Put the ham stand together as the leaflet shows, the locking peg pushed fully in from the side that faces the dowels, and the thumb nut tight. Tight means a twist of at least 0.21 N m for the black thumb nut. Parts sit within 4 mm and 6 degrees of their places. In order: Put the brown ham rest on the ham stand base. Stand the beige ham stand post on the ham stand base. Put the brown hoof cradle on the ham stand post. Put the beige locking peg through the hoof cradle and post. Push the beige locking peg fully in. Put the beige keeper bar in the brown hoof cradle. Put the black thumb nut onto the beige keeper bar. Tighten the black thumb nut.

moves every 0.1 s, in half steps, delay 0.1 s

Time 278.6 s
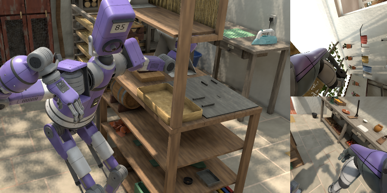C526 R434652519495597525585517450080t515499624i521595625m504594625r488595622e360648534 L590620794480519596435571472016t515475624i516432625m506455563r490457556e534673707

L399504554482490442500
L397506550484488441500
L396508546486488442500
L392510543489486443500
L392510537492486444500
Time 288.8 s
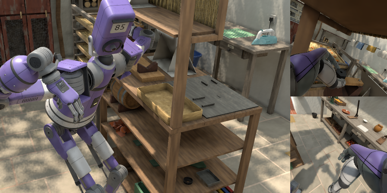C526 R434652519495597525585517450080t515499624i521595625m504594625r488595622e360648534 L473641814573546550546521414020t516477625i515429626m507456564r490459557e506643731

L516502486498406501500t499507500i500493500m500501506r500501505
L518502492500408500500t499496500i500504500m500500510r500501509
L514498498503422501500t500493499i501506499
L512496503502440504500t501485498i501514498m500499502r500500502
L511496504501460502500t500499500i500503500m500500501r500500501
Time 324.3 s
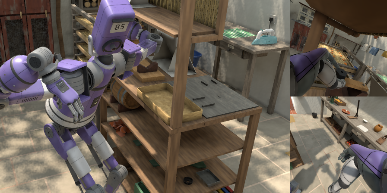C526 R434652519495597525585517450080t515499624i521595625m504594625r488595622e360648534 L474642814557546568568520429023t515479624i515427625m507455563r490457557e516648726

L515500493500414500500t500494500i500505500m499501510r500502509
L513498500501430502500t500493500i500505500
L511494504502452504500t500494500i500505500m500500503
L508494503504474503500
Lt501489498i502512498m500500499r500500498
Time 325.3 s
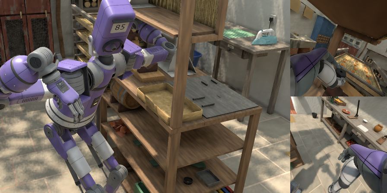C526 R434652519495597525585517450080t515499624i521595625m504594625r488595622e360648534 L475642814517546587594520471015t516474624i516431625m506457570r490460562e535655711

L489498505501570502500t500480494i502520494m500500497r500499497
L490498507501574502500m500500497
L491500509500574500500t501483495i503517495m500500497r500499497
L491500509502574499500t500485496i502515496m500500497r500499497
L492500506502566499500t500487497i502513497m500499498
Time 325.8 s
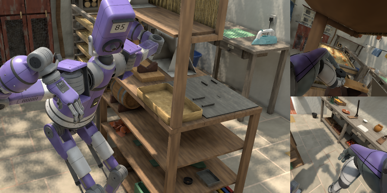C526 R434652519495597525585517450080t515499624i521595625m504594625r488595622e360648534 L475642815565546561559521422015t516474624i515431625m506457565r490459558e518649725

L494500505500554500500t500488497i502512498
L497500504500534500500t500494499i501506499
Lt500499500i500500499m500501501r500500501
L501500497499492498500t500501500i500499500
L499500494499476498500t500501500i500499500
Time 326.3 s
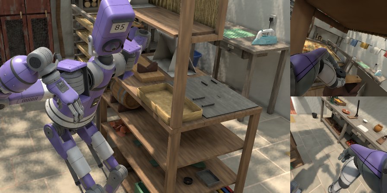C526 R434652519495597525585517450080t515499624i521595625m504594625r488595622e360648534 L474642815581546538531521407017t516475625i514430625m506456564r490458557e499644733

L503500492500452500500t500502500i500498500
L508500488498426501500t500503500i500497500
L514502487498410501500t500509499i500493500m500500504r500501504
L516502488498406501500m500500506r500501505
L515502493500414500500t500495499i501503500m500499509r500502508
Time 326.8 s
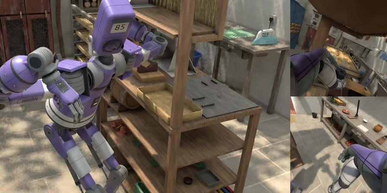C526 R434652519495597525585517450080t515499624i521595625m504594625r488595622e360648534 L474642814546546576578520440026t515482624i514424625m506457567r490459559e523650722

L515498500501428502500t501483498i502513498m500499504r500501504
L512496503502450504500t500495500i501504500m500499503r500500503
L506494504502472504500i500503501
Lt500495499i500506499
Lt501484496i502516496m500500497r500500497
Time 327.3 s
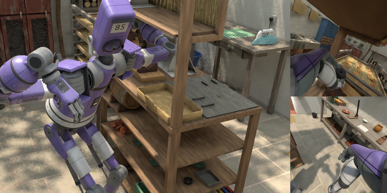C526 R434652519495597525585517450080t515499624i521595625m504594625r488595622e360648534 L475642814505546589596521483020t515477624i515429625m507456574r490459566e536655710

L500502500500510500500t502475493i503523492
L497502499500524500500i503522493m500500497
L492502502499540498500i503523493m500500497r500500497
L489502505499558498500m500500497
L490502507500568500500m500500497r500500497
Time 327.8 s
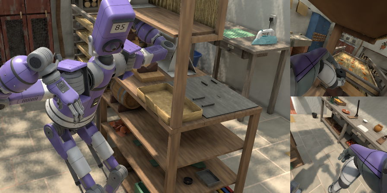C526 R434652519495597525585517450080t515499624i521595625m504594625r488595622e360648534 L475642814525546585591520463015t516474624i515431625m507456569r490459561e534654713

L490502507501572502500t501477493m500500497r500499497
L493500508501574502500
L493502510502574499500t500478493i503522493m500500497r500499497
L493502508502568499500t500479494i503520494m500500497r500499498
L492502506500556500500t500481494i503519494m500499498
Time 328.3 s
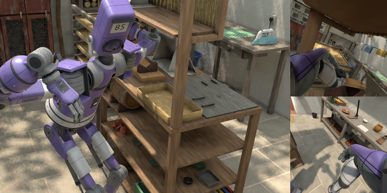C526 R434652519495597525585517450080t515499624i521595625m504594625r488595622e360648534 L474642815571546553549521415015t516474624i515432625m507456565r490458557e513647728

L497502504499534498500t500490498i502510498
Lt500499500i500501500m500500502r500501501
L501500497500494500500t500501500i500499500
L500500496498478501500t500501500i500499500
L503502492498456501500t500502500i500499500
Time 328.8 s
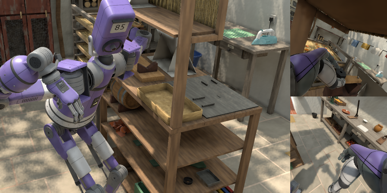C526 R434652519495597525585517450080t515499624i521595625m504594625r488595622e360648534 L474642815579546541535521409018t516476624i515429625m507456565r490459557e500645733

L508502488500428500500t500503500i500498500
L514502487500410500500t500508500i500493500m500501503r500500503
L516502488498404501500t499508500i500493500m500501506r500501506
L515500493498410501500t499499500i500499500m500500508r500501508e589534426
L513496499501426502500t500490499i501509499e558522444
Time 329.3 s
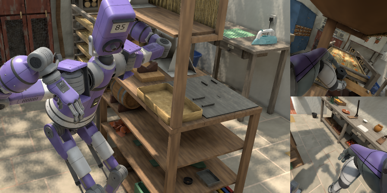C526 R434652519495597525585517450080t515499624i521595625m504594625r488595622e360648534 L475643813534547581586519453029t516483624i515422625m507457570r490460562e528652718

L510494502504450503500t500498500i500501500e530510469
L506494504504472503500t500496500i500504500
Li500503501
Li500504500
Lt500499500
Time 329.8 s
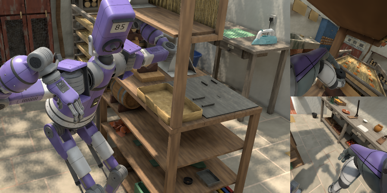C526 R434652519495597525585517450080t515499624i521595625m504594625r488595622e360648534 L475642814506546589596521482019t515477624i515429626m507456574r490460566e536655710

Lt501489498i501511497m500500498r500500498
Lt501480494i502520494m500500497r500500497
L500502500500506500500t502476493i503523493m500500497
L497502499500518500500m500500497r500500497
L493504499497536499500t501477493i504524492m500500497r500500497
L490504502497556499500m500500497
L489502505500570500500m500500497r500499497
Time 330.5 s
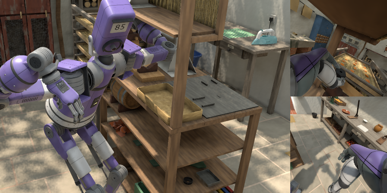C526 R434652519495597525585517450080t515499624i521595625m504594625r488595622e360648534 L475642814519546587593520469015t516474624i515431625m507456569r490460561e534654712

L488502508503574501500
L491500509500576500500t500479493i503522493m500500497r500499497
L491500509500576500500t500479494i503521494m500500497
L493502508502570499500t500480494m500500497r500499498
L494502505500558500500i503520494m500499498
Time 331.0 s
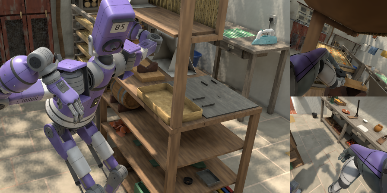C526 R434652519495597525585517450080t515499624i521595625m504594625r488595622e360648534 L475642815568546557554521419015t516474624i515431625m507456565r490459557e513647728

L497502504500538500500t500489497i502512497
Lt500499500i500501500m500500501r500501501
L499500498500496500500t500501500i500499500
L500500496500480500500t500501500i500499500
L501502493500458500500t500502500i500499500
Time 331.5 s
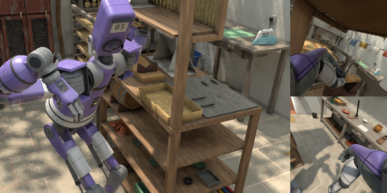C526 R434652519495597525585517450080t515499624i521595625m504594625r488595622e360648534 L474642815581546537530521407018t516475624i515429625m507456564r490459557e499644733

L506502489498428501500t500503500i500498500
L513500485497408499500t499509500i500493500m500501504r500500503
L516500488500404500500m500500506r500501505
L515500491501410502500t499496500i501500500m499500509r500501508
L512498497501426502500t500491499i501508499
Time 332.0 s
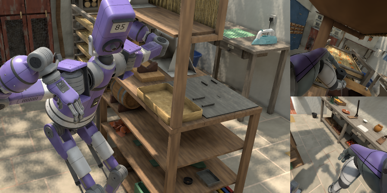C526 R434652519495597525585517450080t515499624i521595625m504594625r488595622e360648534 L475643814543546578581519444028t515483624i515423625m507456568r490459560e527652719

L512494503503444501500t500499500i500501500
L509494505504466503500t500498500i500503500
L504496503501484502500t500503501i500503501
Li500504500
L498500501500506500500i500504500
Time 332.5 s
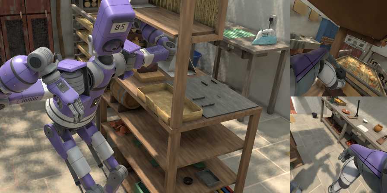C526 R434652519495597525585517450080t515499624i521595625m504594625r488595622e360648534 L475642814506546589596521483021t515478624i516428625m506456574r490460566e537654710

L496502500500520500500t500490498i500508498m500500499r500500499
L494504501500534500500t502480495i502517495m500500497r500500497
L490502502500554500500t502475493i503522493
L489500505500568500500t501478493m500500497r500500497
L490498507500574500500t501478493i503523492m500500497r500500497
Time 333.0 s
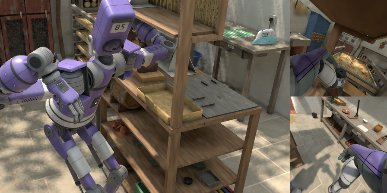C526 R434652519495597525585517450080t515499624i521595625m504594625r488595622e360648534 L475642814527546585590520461016t516474624i516431625m506456571r490460563e533653714

L491498509501574502500m500500497
L491498509501576502500m500500497r500499497
L490498507502572499500i503523493m500500497r500499497
L492500506499560498500
L495500504499544498500t500485496i502515496
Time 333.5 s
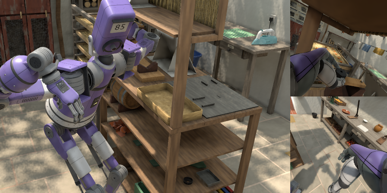C526 R434652519495597525585517450080t515499624i521595625m504594625r488595622e360648534 L474642815573546550546521414016t516474624i515432625m506456567r490459559e508646730

L498500501t500497499i500504499m500500501r500500501
L499500498500500500500t500501500i500499500
L500500496500482500500t500501500i500499500
L501500493500462500500t501502500i501498500m500500501
L506500489500434500500t501502500
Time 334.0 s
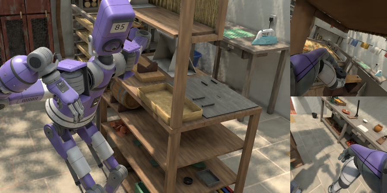C526 R434652519495597525585517450080t515499624i521595625m504594625r488595622e360648534 L474642815580546540534521408019t515476624i515429625m506456567r490459559e501645733

L511500486498412501500t500508500i500494500m500500502r500501502
L516502486498404501500m500500504r500501504
L515502491498406501500t499497500i499502500m500500507r500501507
L514500496501422502500t499494500m500500505r500500505
L513496500502440504500
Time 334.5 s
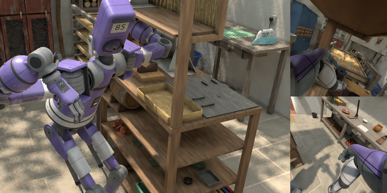C526 R434652519495597525585517450080t515499624i521595625m504594625r488595622e360648534 L474643813533547582587519454027t515483624i515425625m506456571r490460563e531652715

L509496505502462504500t500496500i500504500
L506496504503480501500t500499500i500502500
L503498501t501491498i501510498m500500499r500500498
L500500500500504500500t502481495i503519495m500500497r500500497
L496502500498516501500t502476493i503524493
